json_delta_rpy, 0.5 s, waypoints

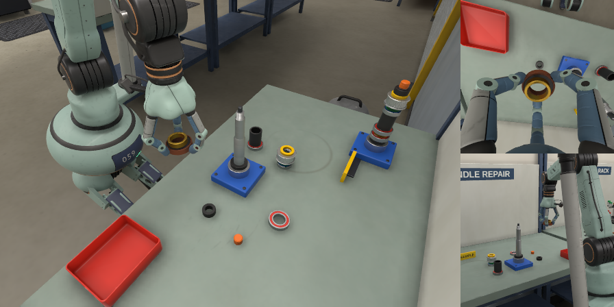R 415 -145 237, 0 1 -100, 39 92 1, 46, tips 0 -29 146, 28 17 146, -27 16 146. Base. Camera 708 -458 597, -35 64 -68, 88 48 0

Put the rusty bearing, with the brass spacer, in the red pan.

{"arm": {"position": {"x": -53.7, "y": -159.1, "z": -84.3}, "rotation": {"roll": -0.4, "pitch": -0.3, "yaw": 16.2}, "grip": 0.22, "thumb": {"thumb_x": 0.0, "thumb_y": 25.8, "thumb_z": -11.7}, "index": {"index_x": -33.6, "index_y": -19.3, "index_z": -19.5}, "middle": {"middle_x": 32.6, "middle_y": -19.4, "middle_z": -19.0}}}
